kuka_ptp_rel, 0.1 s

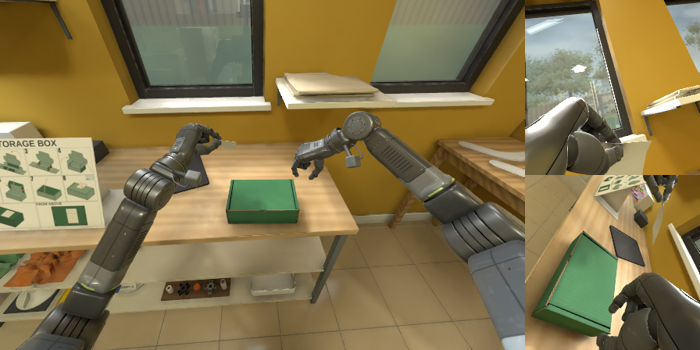R joints 77 33 -57 75 91 -72 -47, 602 -133 962, 19 2 -98, 21 98 6, 18, tips 15 24 125, 15 69 125, 6 43 74, -10 40 66, -21 39 60. L joints 37 26 -20 114 17 -35 41, 604 129 1088, 75 -50 -44, -54 -7 -84, 0, tips 15 -41 124, 17 -53 125, 6 -44 68, -10 -42 60, -22 -40 54. Torso joints 258. Base. Head 0 35. Camera 117 0 1358, 77 0 -63, 0 -100 0

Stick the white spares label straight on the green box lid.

R: PTP_REL {A1 0.93, A2 -2.92, A3 -0.34, A4 -4.38, A5 -0.23, A6 -0.31, A7 -3.53}
R: GRIP(18.0)
L: PTP_REL {A1 -2.00, A2 -3.38, A3 -0.72, A4 -1.19, A5 -2.55, A6 1.72, A7 0.06}
